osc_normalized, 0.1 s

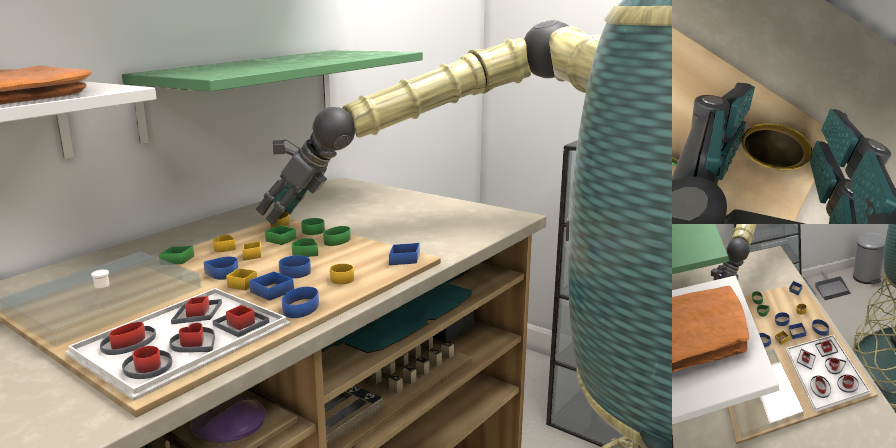R 878 -309 53, 64 5 -77, 9 -100 0, 59. Camera 47 834 469, 49 -82 -31, -86 -50 -4

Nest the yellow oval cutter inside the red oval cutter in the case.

[0.004, -0.002, 0.080, 0.000, 0.000, 0.000, 0.01]
